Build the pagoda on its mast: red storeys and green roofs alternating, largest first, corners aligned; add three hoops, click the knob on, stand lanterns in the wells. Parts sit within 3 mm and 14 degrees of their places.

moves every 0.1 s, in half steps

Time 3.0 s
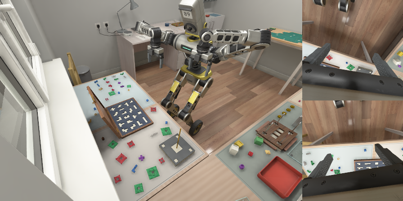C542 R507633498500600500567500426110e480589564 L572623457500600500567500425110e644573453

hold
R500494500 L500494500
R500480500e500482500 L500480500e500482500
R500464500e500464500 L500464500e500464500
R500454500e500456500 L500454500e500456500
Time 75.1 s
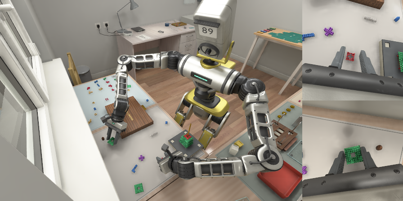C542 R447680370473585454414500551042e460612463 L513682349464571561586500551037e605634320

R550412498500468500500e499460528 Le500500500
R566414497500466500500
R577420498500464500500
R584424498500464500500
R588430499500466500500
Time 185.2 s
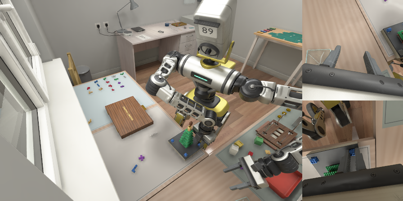C542 R567686368500600500557500418014e506606397 L582673317429571498498500600060e676597347

hold
hold
hold
R500496500
R500474500500498500500
R501448502500502500500
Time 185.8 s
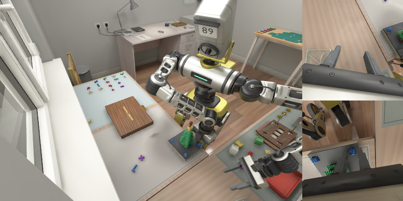C542 R567685368500600500557500418026e506604397 L582673317429571498498500600060e676597347

R511426513500516500500
R521412525499530503500
R519410532499536503500
R514418536502536499500
R498430540503536495500
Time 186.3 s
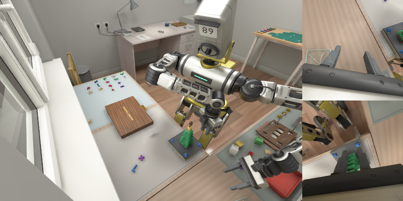C542 R571661374499600499534500406026e505591400 L582673317429571498498500600060e676598347

R483446544503536489500
R460470547505532482500
R442494548505530477500
R428514551503528476500e391522584
R421526553502526474500
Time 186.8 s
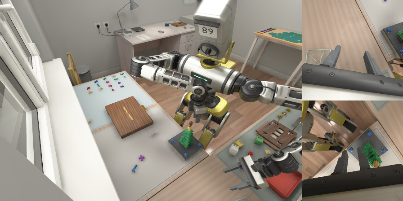C542 R558655387516599500504499400026e483591415 L582673317429571499498500600060e676598347

R418530552500524473500
R417534550498524475500
R414532547497526478500
R411530542495526478519 L500500500
R407528539494526481500
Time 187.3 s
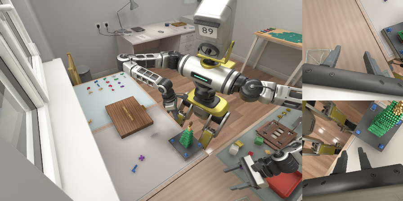C542 R535664400539592491480499402044e461605454 L582673317429571498498500600060e676598347

R405528537491526484500e495524666
R408526540487528485500
R411524544484530488500
R419522549482530491500
R428520551482530495500
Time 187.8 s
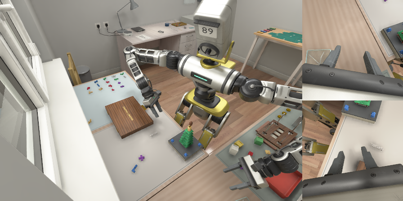C542 R511671412545583467454490412045e467611498 L582673317429571499498500600060e676598347

R438518556480530498500
R446516560481528500500
R453514562480528504500
R459512562482530508500
R464512564482530510500e603486572
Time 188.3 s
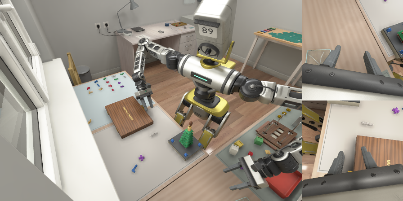C542 R498674426534575444434476429045e491607526 L582673317429571499498500600060e676598347

R465512562483528512500
R469508554485524513500
R475506546490520514500
R483504531493514511500
R488504516496508506500
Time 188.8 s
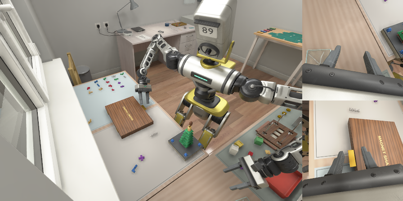C542 R489677441509569428423459451045e514605538 L582673317429571498498500600060e676597347

R494502508499504503500
hold
R500500500
hold
R497504499
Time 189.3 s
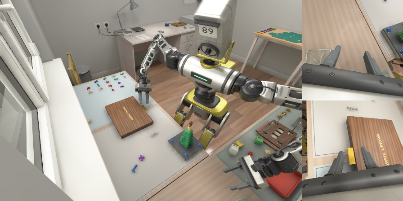C542 R489677442507568427423457453045e515605538 L582673317429571498498500600060e676597347

R496520499496500508500
R495536497490500516500
R494534496490500516500
R494524496494500513500
R490516495496500508500
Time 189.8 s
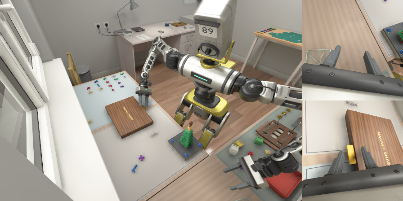C542 R487684442500564423428447456045e515610538 L582673317429571498498500600060e676597347

R487508494
R490498495501500497500
R494490496
R497484499503500495500
R497480499504500494500
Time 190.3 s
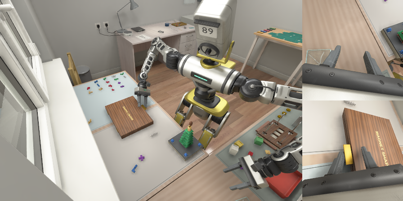C542 R485683440501564423427448455045e513610537 L582673317429571498498500600060e676597347

R497486499
hold
hold
hold
R497486497501500496500
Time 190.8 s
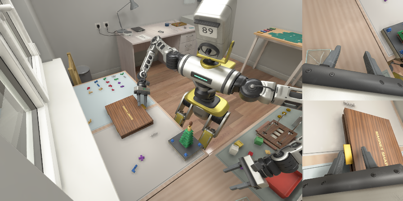C542 R485681440502566425426450454045e512608537 L582673317429571498498500600060e676597347

R494470496505500490500
R492454494508500487500
R487444492511502482500e490490495
R481434487512502477500
R473426481513500477500
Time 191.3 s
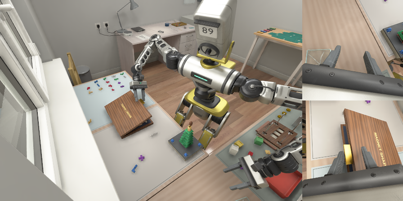C542 R482667439514572432419468450045e509605536 L582673317429571498498500600060e676598347

R465422478517500475500
R460422473519502475500
R452426469522502476500
R447432467525502479500
R441436462522502489500
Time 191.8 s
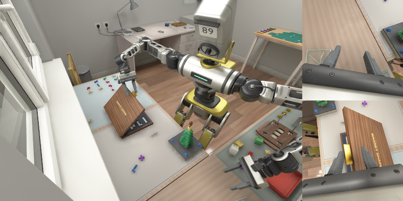C542 R472648432529579446415495447045e490606525 L582673317429571498498500600060e676598347

R438438459516502497500
R439446461511502503500
R441456462508500506500
R444464464508500506500
R447472467508500506482
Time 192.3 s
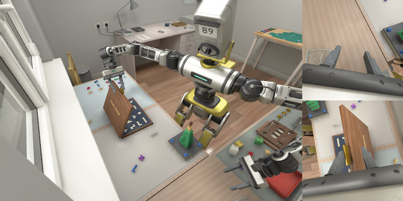C542 R454634421528586456415501447042e473607507 L582673317429571498498500600060e676598347

R461480477506502504500
R477486487506502504485
R487490492e493492484
R492494494503500501500e497490490
hold
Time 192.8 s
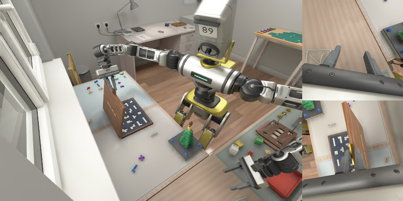C542 R449631418525588460415501448012e468606500 L582673317429571498498500600060e676597347

R500500500501500502500
R500500500
hold
hold
R492498496
R484496488503500501500
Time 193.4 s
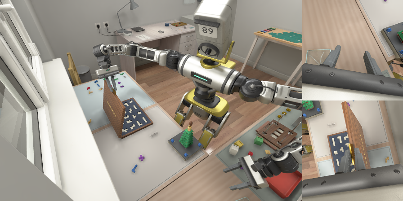C542 R448631417525588460415500448012e468606499 L582673317429571498498500600060e676597347

R473494481505500503500
R463494478505500503500
R456496474506500504500
R455498472506500504500
R457500472506500504500
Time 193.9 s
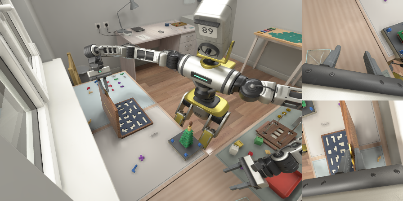C542 R438629411522591464415500448012e463604487 L582673317429571498498500600060e676597347

R458504474506500504500
R460506475506500504500
R465506478505500503500
R474504483503500503500
R479504488503500503500
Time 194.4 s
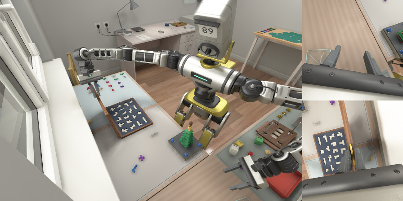C542 R429630405520593468415501448012e461603475 L582673317429571498498500600060e676597347

R484504490
R487504494
R490504495501500502500
R494502496
R497500497
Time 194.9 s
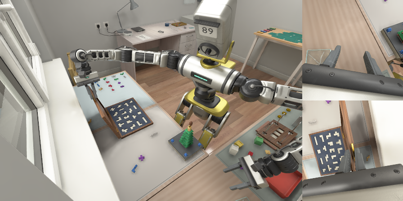C542 R425631403518594470415500448012e461602471 L582673317429571498498500600060e676597347

R495500497
R495502497502500499500
hold
hold
R500500500
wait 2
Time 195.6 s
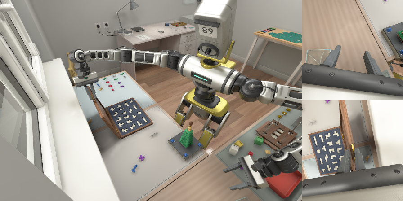C542 R424632402519594471415500448012e460602469 L582673317429571498498500600060e676597347

R500500500500500500508
hold
hold
hold
R500490500500500500520
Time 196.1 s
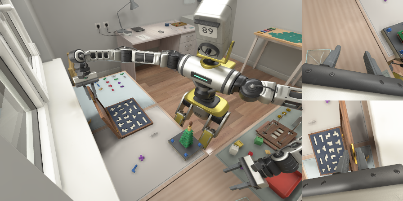C542 R424632402519594471415500448035e460602469 L582673317429571498498500600060e676597347

R500472500
R505452503501500502530
R515436508
R534436520500500500500
R555448535
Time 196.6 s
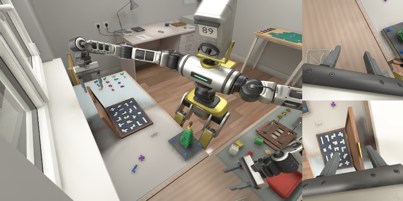C542 R430617406518594471415500448070e461597470 L582673317429571498498500600060e676597347

R564464540
R558478536
R540492525
R518498511
hold
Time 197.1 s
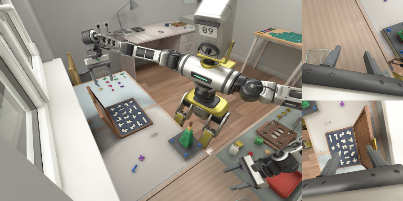C542 R440613412518594471415500448070e463598482 L582673317429571498498500600060e676597347

hold
hold
hold
hold
hold
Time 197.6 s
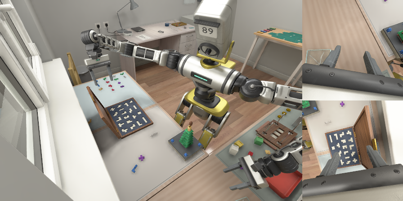C542 R440613412518594471415500448070e462598482 L582673317429571498498500600060e676597347

hold
hold
hold
hold
hold
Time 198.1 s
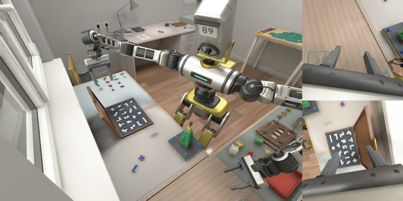C542 R440613412518594471415500448070e462598482 L582673317429571498498500600060e676597347

done
